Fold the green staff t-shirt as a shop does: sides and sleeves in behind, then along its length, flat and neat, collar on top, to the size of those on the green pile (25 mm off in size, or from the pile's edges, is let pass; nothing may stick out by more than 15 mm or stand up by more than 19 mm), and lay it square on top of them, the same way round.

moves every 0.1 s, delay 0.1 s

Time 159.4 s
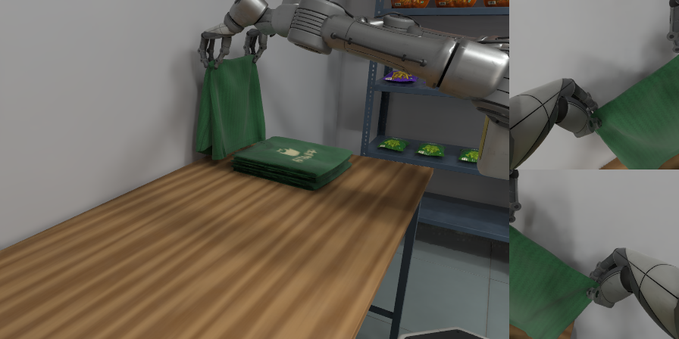C522 R498536619480597514420476555004t517543633i526563635m507564636r489557631e616511587 L466535574480597514580524445004t518456633i524436636m506434636r489440632e534504470

R511502490t501515494 L512503489t501485494
R513503489t501515494 L513503489501500500500t501485494
R514504489t501515494 L513504488t501485494
R514505489500500500500t501515494 L514504489500500500500t501485494
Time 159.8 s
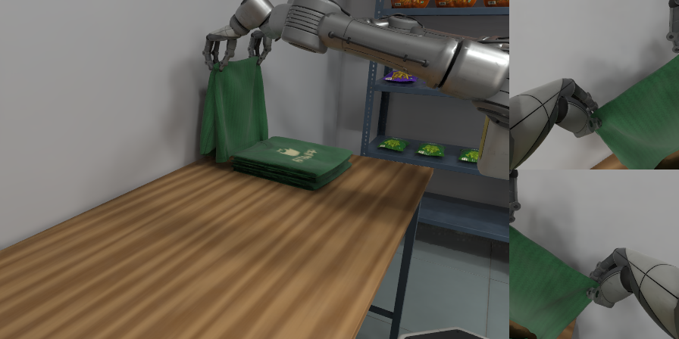C522 R502537615480597514420475555004t517543633i526563635m507564636r489557631e621512591 L471537570479597515580525445004t518456633i524436636m506434636r489440632e530503463

R513504490501500501500t501515494 L514505489500500500500t501485494e495499490
R513505490t501515494 L513505490t501485494e496499490
R513506491t501515494 L513505490500500500500t501485494e497499491
R512506490t501515494 L513506490t501485494e496503492
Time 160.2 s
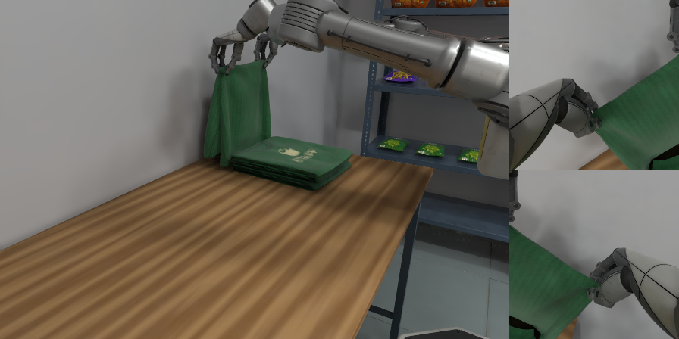C522 R507540611479596515421474555004t517543633i526563635m507564636r489557631e627514595 L476540566479597515580526445004t518456633i524436636m506434636r489440632e527502456

R512506491t501515494 L512506490500500500500t501485494e496504492
R512506491t501515494 L512506490t501485494e496504492
R513507491500500501500t501515494 L512507491501500500500t501485494e496504493
R513507491t501515494 L512508491501500501500t501485494
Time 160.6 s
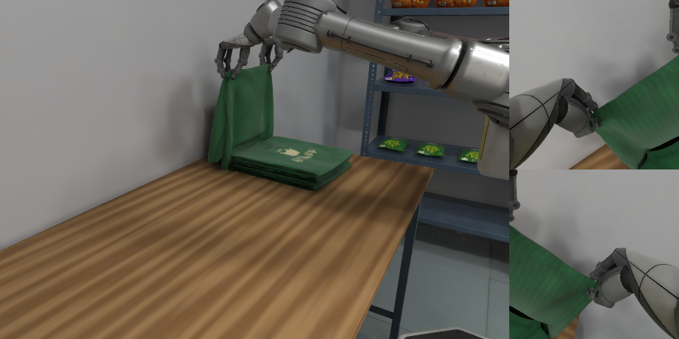C522 R512543608478596515421474555004t517543633i526563635m507564636r489557631e631515598 L481543562478596515580526445004t518456633i524436636m506434636r489440632e525502451

R512508491t501515494 L513509492t501485494
R512509492500500500500t501515494 L512509491t501485494
R511509491t501515494 L512508491t501485494
R512508491501500501500t501515494e508502504 L512509491500500500500t501485494
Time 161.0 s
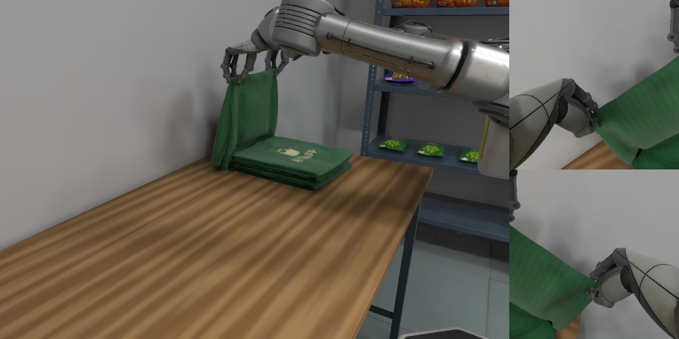C522 R517547605477596516421472555004t517543633i526563635m507564636r489557631e636517601 L486547559477596516579528446004t518456633i524436636m506434636r489440632e523504447

R512509492t501515494e508503504 L512509492500500501500t501485494
R512509492t501515494 L511510492t501485494
R511509492500500500500t501515494 L511509492501500501500t501485494
R511509492500500501500t501515494 L511510492t501485494
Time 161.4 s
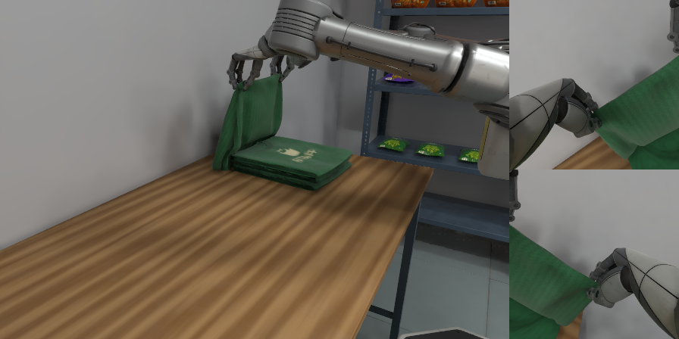C522 R521551602476596517421471554004t517543633i526563635m507564636r489557631e640519603 L490551556476596516579529446004t518456633i524436636m506434636r489440632e522505444

R511510492t501515494 L512510492t501485494
R512510492t501515494 L512510491t501485494e498504495
R512509492501500501500t501515494 L512509491500500501500t501485494e498504495
R512509491t501515494 L511509492t501485494e498505496
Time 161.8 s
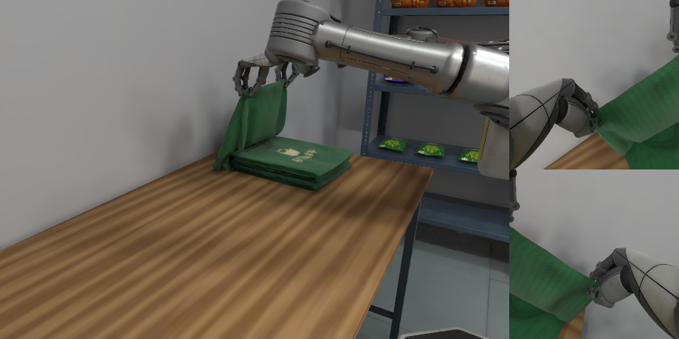C522 R526555599475595517422470554004t517543633i526563635m507564636r489557631e643521605 L495555553475595517579530446004t518456633i524436636m506434636r489440632e521507441

R511510491t501515494 L512509492501500501500t501485494e498506497
R511509492t501515494 L511509492t501485494
R511509492501500501500t501515494 L511510492t501485494
R512509492t501515494 L511510492t501485494
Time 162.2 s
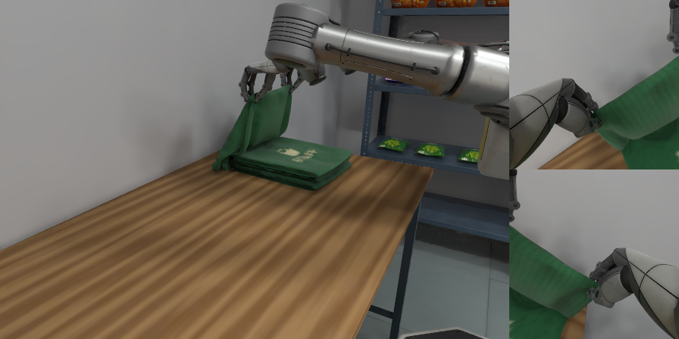C522 R530559596474595518422469554004t517543633i526563635m507564636r489557631e646524606 L499559550474595518578532447004t518456633i524436636m506434636r489440632e520509438

R512509492t501515494 L512509492500501501500t501485494
R511509492t501514494 L511509491t501485494
R511510491500500501500t501514494 L512510491501500501500t501485494
R511509492t501515495 L511510492t501485494
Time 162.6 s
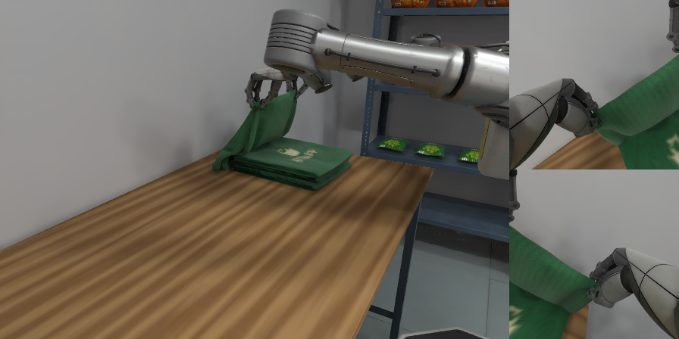C522 R535564593473595518422467554004t517543633i526563635m507564636r489557631e649527607 L503564547473594518578533446004t518456633i524436636m506434636r489440632e519512436

R512510492501500501500t501515495 L511509492t501485494
R511509492t501515495 L511509492500500501500t501485494e499505499
R511510492t501515494 L511509492t501485494e499505499
R511510492500500501500t501515494 L511509492501500501500t501485494e499506499
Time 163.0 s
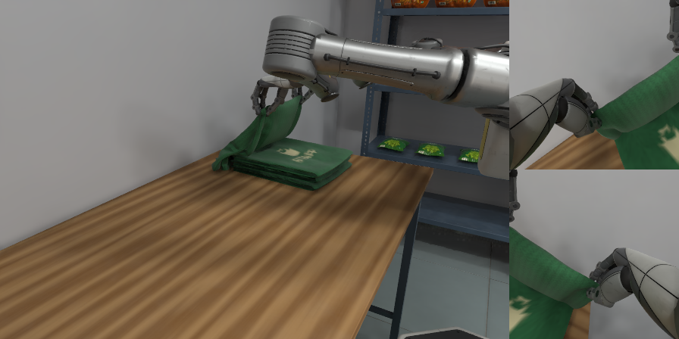C522 R539568590472594519423466553004t517543633i526563635m507564636r489557631e652530608 L508568544471594519577534447004t518456633i524436636m506434636r489440632e518514435

R511509492501500501500t501515494i497488496 L512510492t501485494
R511510492t501515494e503504501 L511510492t501485494
R511510492t501515494i498488496 L511510492500500501500t501485494
R511509492500500501500t501515494 L511510492501500501500t501485494
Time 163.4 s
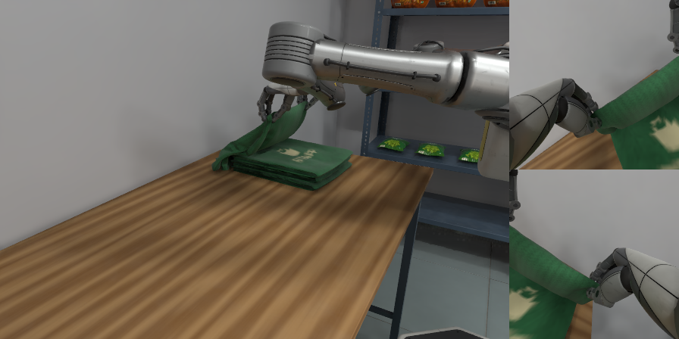C522 R543573587471593520423464553004t517543633i525563636m507564636r489557631e655533609 L512572541471593520577535447004t518456633i524436636m506434636r489440632e518517434

R510508492t501515494 L510508493t501485494
R509508493501500501500t501515494m499493497 L509508494t501485494e499503501
R507505495t501515494 L507506495500500501500t501485494
R505504496t501515494 L505504496t501485494
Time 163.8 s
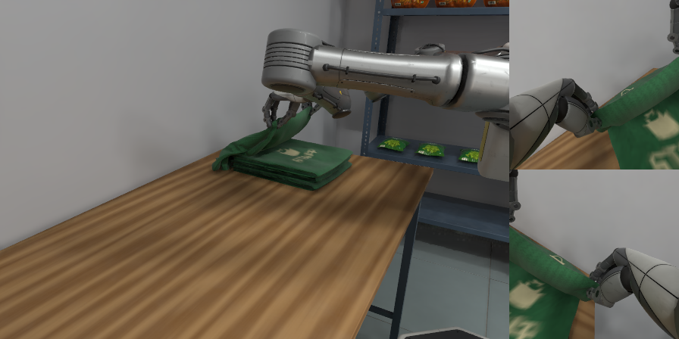C522 R547576584469593521424463553004t517543633i526563636m506564636r489557631e657535609 L516576539470593521577537447004t518456633i524436636m506434636r489440632e517520433

Rt501515494 L503503497t501485494
Rt501515494 Lt501485494
R501498499t501515494 Lt501485494
Rt501515494 L501498499t501485494
Rt501515494 Lt501485494
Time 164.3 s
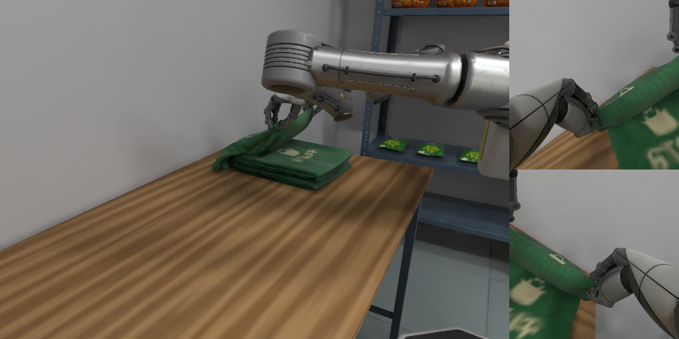C522 R548577583469593521424463553004t517543633i526563636m506564636r489557631e657536610 L517577538469593521577537447004t518456633i524436636m506434636r489440632e517520434

R501499499t501515494 Lt501485494
Rt501515494 Lt501485494
R500500500t501515494 L500499500t501485494
Rt501515494 Lt501485494
Rt501515494 Lt501485494
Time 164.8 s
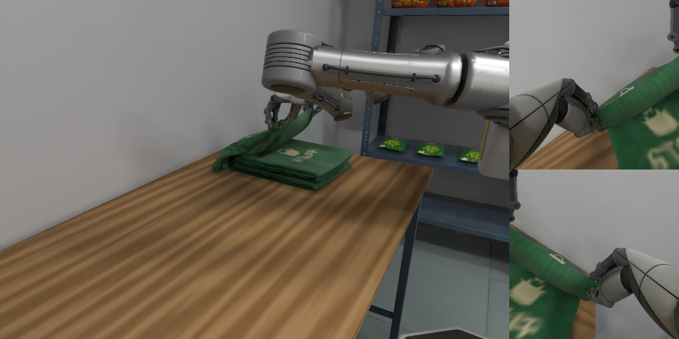C522 R548577584469593521424463553004t517543633i526563636m506564636r489557631e657536610 L517577538469593521577537447004t518456633i524436636m506434636r489440632e517520434

Rt501515494 Lt501485494
Rt501515494 Lt501485494
Rt501515494 Lt501485494
Rt501515494 Lt501485494
Rt501515494 Lt501485494
Rt501515494 Lt501485494
Rt501515494 Lt501485494
Rt501515494 Lt501485494
Rt501515494 Lt501485494
R501499498t501515494 Lt501485494
R502500498t501515494 L502500498t501485494
R504502497t501515494 L503502497t501485494
R505503496501500501500t501515494 L505504496501500501500t501485494
R507505494t501515494 L507505495t501485494
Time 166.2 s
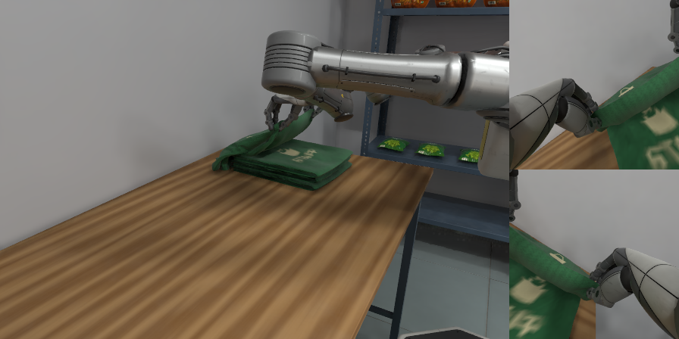C522 R549578583469593521424463553004t517543633i526563636m506564636r489557631e657537610 L517578538469593521576537448004t518456633i524436636m506434636r489440632e517521434

R508506494t501515494 L508506494t501485494
R509506494t501515494 L509507493t501485494
R509507493500500501500t501515494 L509507493t501485494
R509507493t501515494 L509507494501500501500t501485494
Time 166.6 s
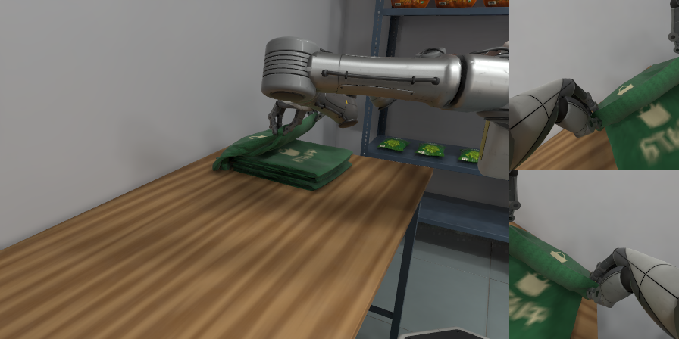C522 R552581581468592522424462552004t517543633i526563636m506564636r489557631e659539610 L520581536468592522576538448004t518456633i524436636m506434636r489440632e517523433

R509507493t501515494 L509507494t501485494
R509507494501500500500t501515494 L510507493t501485494
R509507493501500501500t501515494 L510507493500500501500t501485494e499505501
R509506493t501515494 L509506493t501485494e500503502
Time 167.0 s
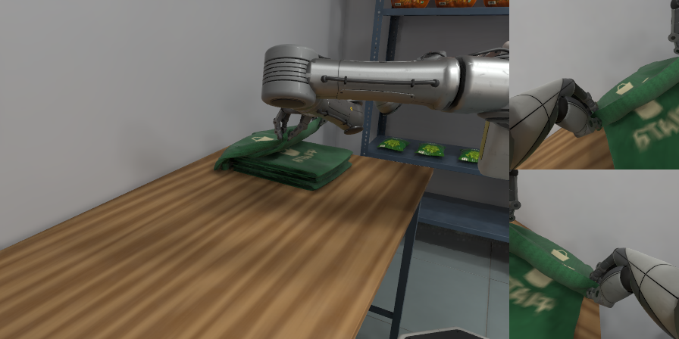C522 R555584579467592522424460552004t517543633i526563636m506564636r489557631e660542610 L524584533468592523576539448004t518456633i524436636m506434636r489440632e517527433

R510507493t501515494 L509506493t501485494
R510506493501500501500t501515494 L510507493501500501500t501485494
R509506493t501515494 L510507493t501485494
R509506493t501515494 L509506493t501485494
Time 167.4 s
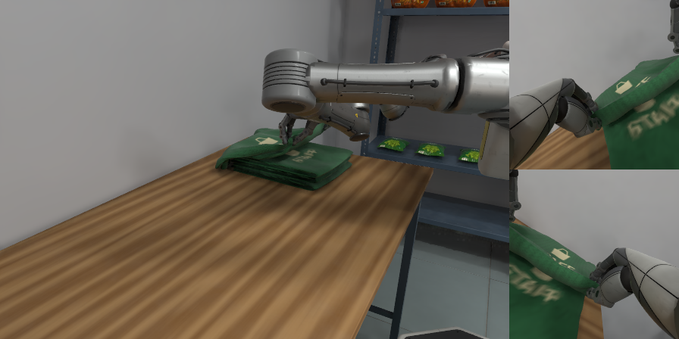C522 R559587576466591523425459552004t517543633i526563636m506564636r489557631e662545610 L528587531466591523575541448004t518456633i524436636m506434636r489440632e517529434

R509506493t501515494 L509506493t501485494
R510506493501500501500t501515494 L510506493501500501500t501485494
R510506493t501515494e502506499 L510506493t501485494
R510507493t501515494e502506499 L510507493500500501500t501485494
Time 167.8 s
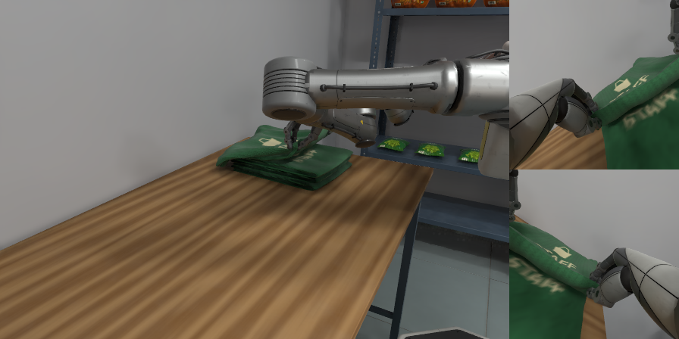C522 R563590574465591524425458551004t517543633i526563636m506564636r489557631e664549609 L531590528465591524575542449004t518456633i524436636m506434636r489440632e517532434

R509506493501500501500t501515494e502507499 L510506493500500501500t501485494
R510506492t501515494e502507499 L510506493501500501500t501485494
R510506492t501515494e502506499 L509506493501500501500t501485494
R510506493500500501500t501515494e503506499 L510506493t501485494
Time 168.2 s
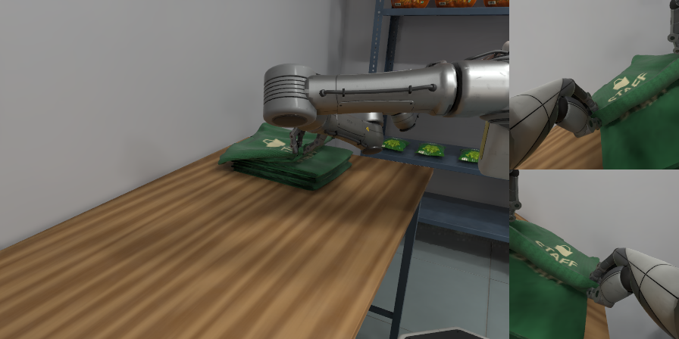C522 R566593571464590525426456551004t517543633i526563636m506564636r489557631e665551609 L535593526464590525574544449004t518456633i524436636m506434636r489440632e517536435

R510505493t501515494 L510505493500500501500t501485494
R510505493501500501500t501515494 L510505493501500501500t501485494e501506503
R510505492t501515494 L510506493501500501500t501485494e501506503
R510506492501500501500t501515494 L510506492t501485494
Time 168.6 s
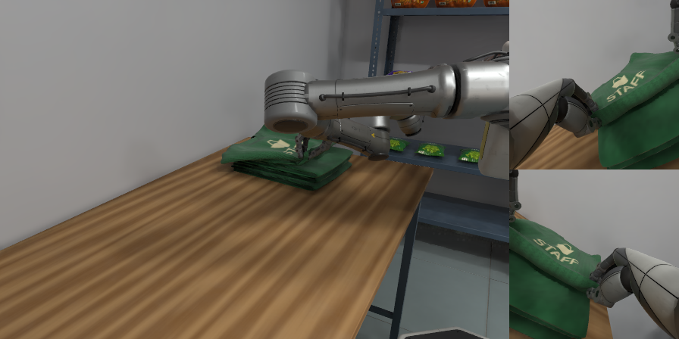C522 R570596569463589525426455550004t517543633i526563636m506564636r489557631e666554609 L539595523463589526574545450004t518456633i524436636m506434636r489440632e517539436

R509505493t501515494 L509505493500500501500t501485494
R507504494501500501500t501515494 L508503494t501485494
R505502496t501515494 L506503496500500501500t501485494
R504502497t501515494 L504502497t501485494
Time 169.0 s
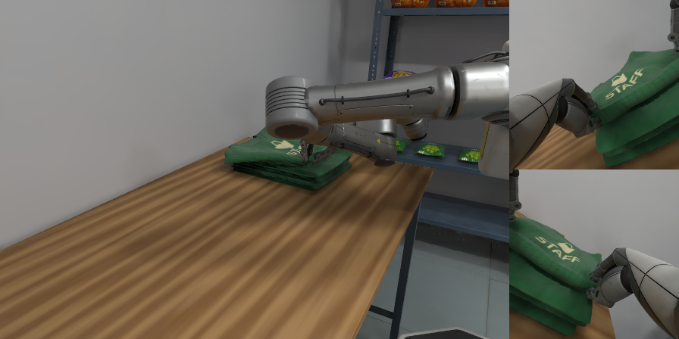C522 R573598566461588526427453550004t517543633i526563636m506564636r489557631e667557608 L542597521462589526573546450004t518456633i524436636m506434636r489440632e518542437

Rt501515494 Lt501485494
Rt501515494 Lt501485494
Rt501515494 Lt501485494
Rt501515494 Lt501485494
Rt501515494 Lt501485494
Rt501515494 L501499499501500500500t501485494
R501499499t501515495 Lt501486494
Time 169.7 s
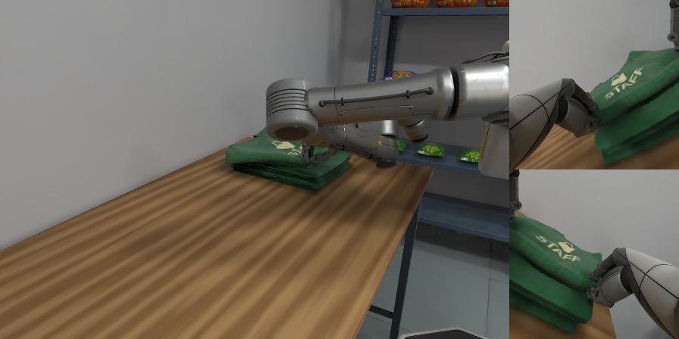C522 R574598566461588526427453550004t517543633i526563636m506564636r489557631e668558608 L543598521461588526573547450004t518456633i524436636m506434636r489440632e518543437

R502499498499500499500t501510497i498491497m500495498r500501500 L502500498499500499500t501487495i499510496
R503500497t499500500i499497499m500498499r500505500 L502500497499500498500t501488496i499509497
R503500497499500498500t499495501i499501500m500500499r500507500 L503500497499500498500t500493497i499507497m500505498r500499500
R503500498499500497500t499495501 L503500498498500498500t499502500i500502499m501502499r500496500
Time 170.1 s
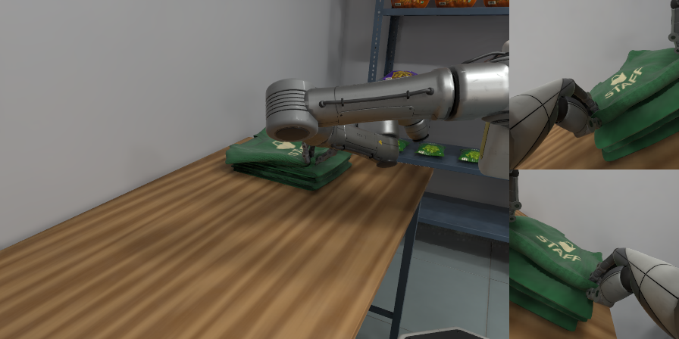C522 R575599565462589526427455550006t517541634i525563636m506563636r489560631e668558608 L543598520463589526574545450005t518456633i525436636m506434636r489440632e518543437

R502499498498500498500t499493500i500504499m500504500r500506500 L503500498498500498500t498509501i500498500m501499500r500493500
R502499498498500498500t499496500i500501499m501501500r500502500 L502499498499500498500t499507501i500499500m501500500r500495500
R502499498499500498500t499496500i500504500m500504500r500504500 L502499498499500498500t499509501i500496500m500496500r500494500
R501498498499500498500t500499500i500502500m500501500r500502500 L501499498498500497500t499505500i500498500m499499499r500498500e499493499
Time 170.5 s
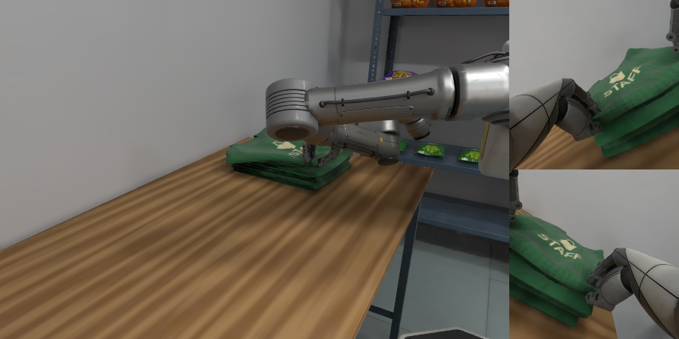C522 R575599565466591523425458552015t516534634i525566635m507566635r489566631e668557608 L544599520465591524575542449014t516465634i525434635m507434636r489434632e518543436

R501498498498500498500t499496500i500505500m500505500r500505500 L501498499t499505500i500496500m499496500r500496500
R501498499498500498500t500499500i500501500m500501500r500502500 L501498499499500498500t500500499i500499500m500499500r500499500
R501498499499500498500t499496500i500504500m500504500r500504500 L502497499499500498500t500502500i500496500m500496500r500495500
R501497499499500497500t500499500i500501500m500501500r500501500 L501498498498500498500t500501500i500498500m500498500r500498500
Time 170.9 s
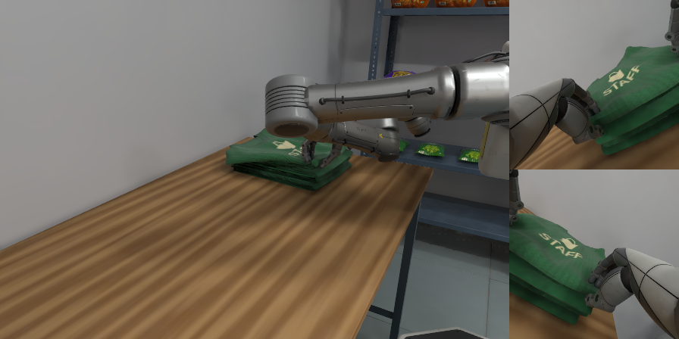C522 R576599565468592521424462552022t515531635i525569635m507570635r489570631e668556608 L544598519469592522576538448023t515469634i525430635m506430635r489430632e518541436

R501497498498500497500t499496500i500505500m500505500r500504500 L501498498498500497500t499504500i500495500m500495500r500495500
R502497498498500497500t500499500i500501500m500501500r500501500 L501497499498500497500t500501500i500499500m500499500r500498500
R502497498498500497500t499496499i500504500m500504500r500504500 L502496498498500496500t499504500i500496500m500496500r500496500
R501494495498500496500t500499500i500501500m500501500r500501500e496502499 L503495497497500496500t500502500i500499500m500499500r500499500
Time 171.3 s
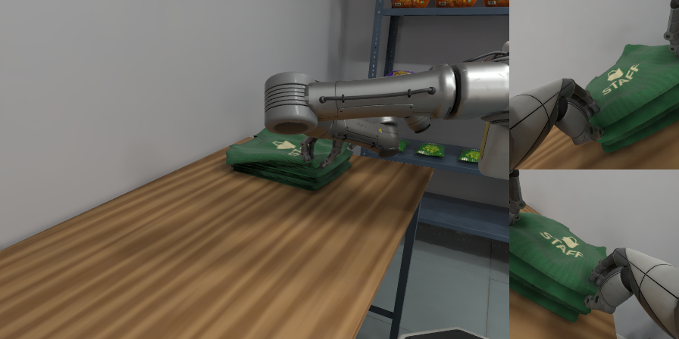C522 R576598564472594519422467553028t515529635i525573635m507573635r489573631e667554609 L545598519472594519578534447029t515472634i525427635m506426635r489426632e517540436

R500491491497499495500t499496500i500504500m500504500r500504500e502543488 L504493497496500495500t499505500i500495500m500495500r500496500
R503489495496500494500t500498500i500502500m500502500r500502500e510581473 L504490497496500494500t500501500i500499500m500499500r500499500
R506489502495501493500t499495500i500505500m500505500r500505500e506580467 L503487498496500493500t499504500i500496500m500496500r500496500
R505487504496501493500t500499500i500501500m500501500r500501500e496554472 L502484499496500493500t500501500i500499500m500499500r500498499
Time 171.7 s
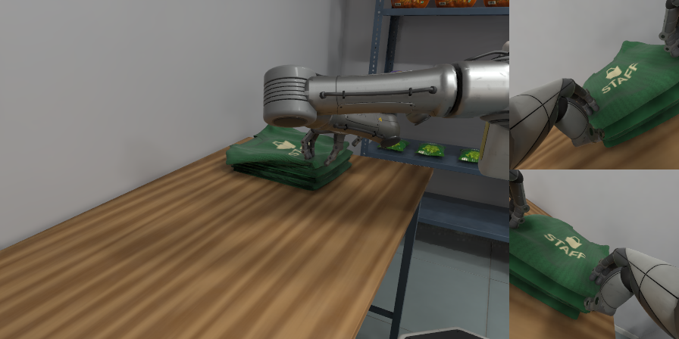C522 R577594562480597513420476555035t514525634i525577635m507577635r489577631e668570604 L546595518480597514580524445036t514476634i525423635m506423635r489423632e517536434

R501484502497501494500t499496500i500504500m500503500r500504500e486521486 L499482500495500494500t499505500i500495500m500496500r500495499
R497481502497501494500t500498500i500501500m500501500r500501500e481497498 L497480501495500494500t500501500i500499500m500499500r500499500
R495478503497500494500t499495500i500504500m500505500r500505500e480484505 L495478502496500494500t499504500i500496500m500496500r500496500
R494476503497500495500t500499500i500501500m500501500r500501500e482476509 L494477503497500495500t500501500i500499500m500499500r500499500
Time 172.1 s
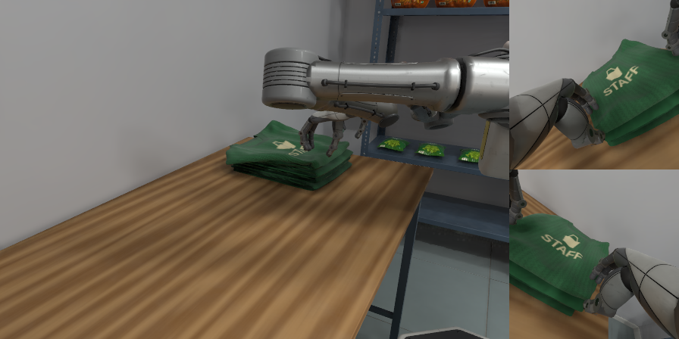C522 R577588564489599507418487556042t514521634i525580635m507580635r489581632e665582597 L546588518489599507582513444043t514479634i525419635m506420635r489419631e516528433

R494477503497500496500t499496500i500504500m500504500r500504500e485475510 L494477504497500496500t499504500i500496500m500496500r500496500
R494479504498500497500t500499500i500501500m500501500r500501500e489473511 L494479504498500497500t500501500i500499500m500499500r500499500
R493481505499500497500t499496500i500504500m500504500r500504500e492469512 L493481505499500497500t499504500i500496500m500496500r500496500
R492482505499500498500t500499500i500501500m500501500r500501500e495467512 L492482505499500498500t500501500i500499500m500499500r500499500
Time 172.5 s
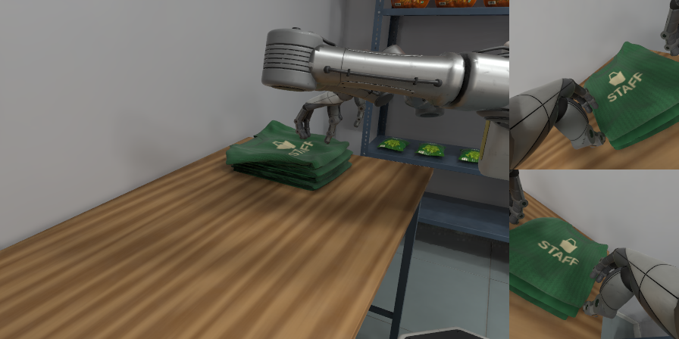C522 R575579565495600503418494556049t513518634i525583635m507583635r489584631e658572601 L544579520495600503582506444049t513482634i525416635m506416635r489416631e517519431

R491482505498500498500t499496500i500504500m500504500r500504500e496466511 L491483505499500498500t499504500i500496500m500496500r500496500
R491483506t500499500i500501500m500501500r500501500e497469509 L490484506499500499500t500501500i500499500m500499500r500499500
R489483508499500499500t499496500i500504500m500504500r500504500e494476505 L489484507499500499500t499504500i500496500m500496500r500496500
R488484508499500499500t500499500i500501500m500501500r500501500e493483503 L488485508499500499500t500501500i500499500m500499500r500499500
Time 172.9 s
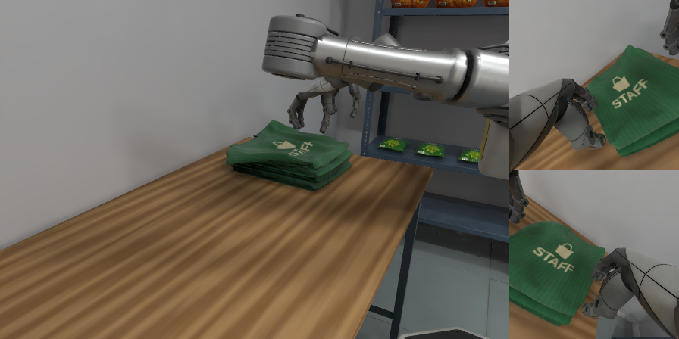C522 R571573568498600502418497557055t513515634i525586635m507587635r489587631e656558606 L539572523498600502583503444055t513485634i525413635m506413635r489413631e517513429

R487485508499500499500t499496500i500504500m500504500r500504500e492481502 L487485509499500499500t499504500i500496500m500496500r500496500
R486486509t500498500i500501500m500501500r500501500e496477504 L486485509t500502500i500499500m500499500r500499500
R485486510500500500500t500497500i500503500m500503500r500503500e494480502 L485486509500500499500t500503500i500497500m500497500r500497500
R485486511 L484487510
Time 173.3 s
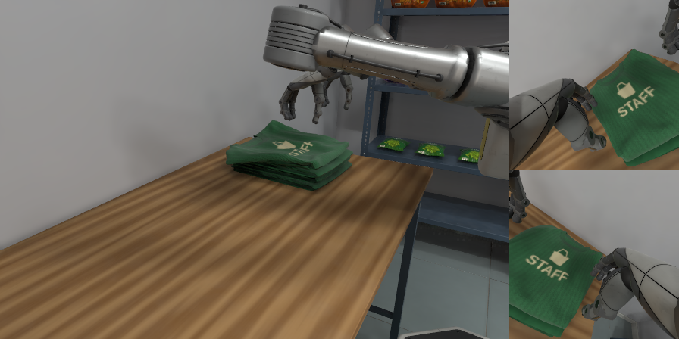C522 R565567572500600501418499557061t512512634i525589635m507590635r489590632e654549607 L534567527499600500583501444062t512488634i525410635m507410635r488409631e518510430

R484488510499500500500 L483487511
R484490510 L485489510
R490493506 L491494506
L497498501
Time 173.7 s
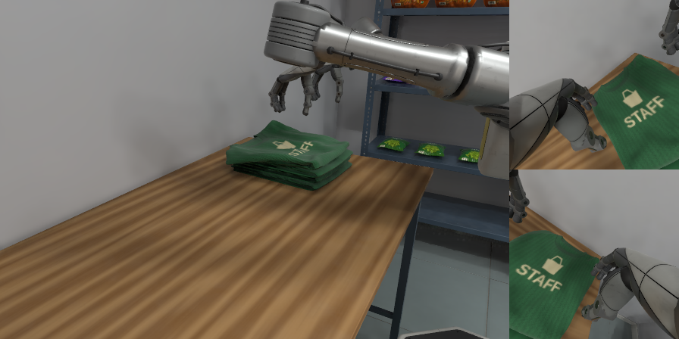C522 R558562577500600499418501557064t512511634i525591635m507591635r489592631e650544607 L527562531500600500583500444065t512489634i525408635m507408635r488408631e519508431

hold
hold
L501499499
hold
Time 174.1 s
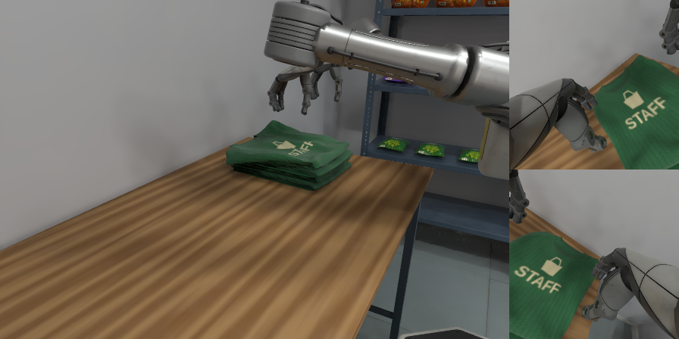C522 R558562577500600500418500557064t512511634i525591635m507591635r489592631e650544607 L527562531500600500583500444065t512489634i525408635m507408635r488408631e519508431

R499500501t500499500i500501500 L498500501
R495501503 L495501502t500501500
R490502507m500501500r500501500 L490503505
R485504510 L484504508e500503505
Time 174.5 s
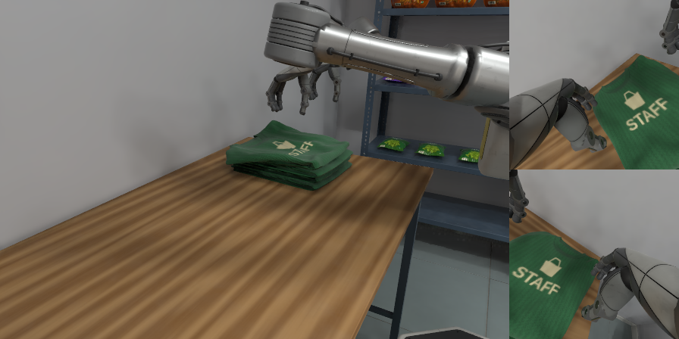C522 R556563578500600500418500557065t512510634i525592635m507591635r489592631e649544607 L525562532500600500583500444065t512490634i525408635m507408635r488408631e519508431

R481505513t500499500 L479505510i500499500m500499500r500499500
R478506515i500501500m500501500r500501500 L476505512t500501500
R476506516 L474506512i500499500m500499500
R475506516 L474506513i500499500m500499500r500499500
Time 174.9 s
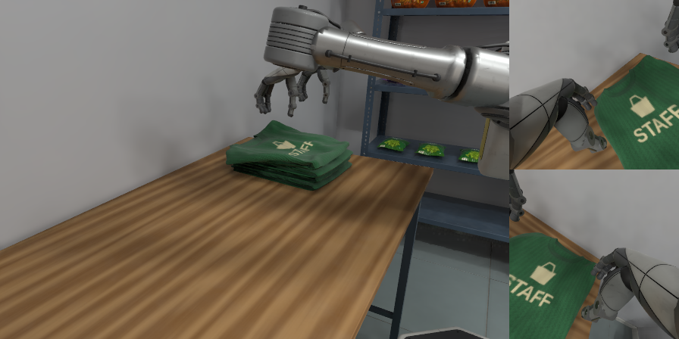C522 R548565584501600499418501557067t512509634i525592635m507592635r489593631e646545605 L516565537500600500583500444066t512490634i525408635m507408635r488407631e519510433

R475506516t500499500i500501500m500501500r500501500 L474506513t500501500
R476506517 L474507513i500499500m500499500
R476506517 L474507513r500499500e501508513
R476506517501500501500t500499499i500501500m500501500r500501500 L473506513t500501500i500499500m500499500e502506515
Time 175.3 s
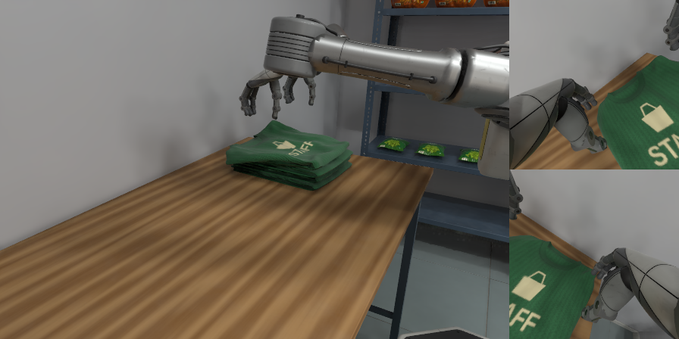C522 R537568591501600499418501557068t512509634i525593635m507593635r489594631e640546603 L504568543501600500583499443068t512491634i525407636m507407635r488406631e519514438

R476506517 L474505514
R476506517t500499500 L474506513t500501500i500499500m500499500r500499500
R477505515 L476506512
R479505513e484497491 L478505511
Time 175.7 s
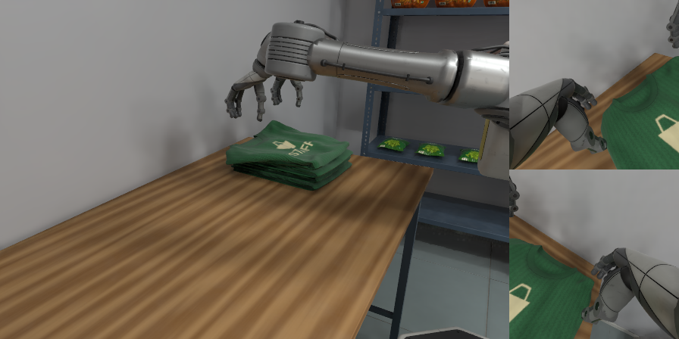C522 R527571599501600499417501556070t512508634i525594635m507594635r489595631e633546599 L493571549501600500583499444070t512492634i525406636m507406635r488405631e519516443

R484504511 L483503509
R489502508 L488502506
R494500504 L494501503
hold
